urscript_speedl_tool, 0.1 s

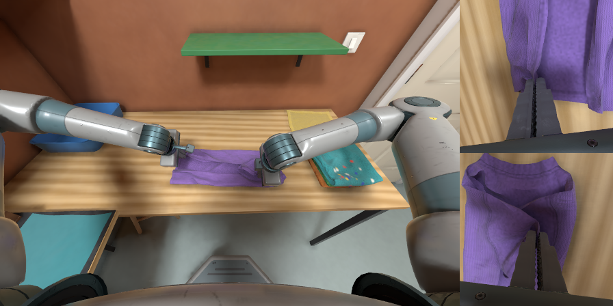R 123 514 335, 1 93 36, 0 36 -93, 4. L -209 520 439, 0 86 50, 0 50 -86, 2. Base. Head 0 49. Camera 552, 0 75 66, 100 0 0

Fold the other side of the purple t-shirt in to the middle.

speedl(in_tool([0.000, 0.000, 0.000, 0.00, 0.00, 0.00]), a=5) # right
rq_move(215) # right
speedl(in_tool([0.000, 0.000, 0.000, 0.00, 0.00, 0.00]), a=5) # left
rq_move(214) # left
set_base([0.000, 0.000, 0.00])
set_head([0.00, 0.00])
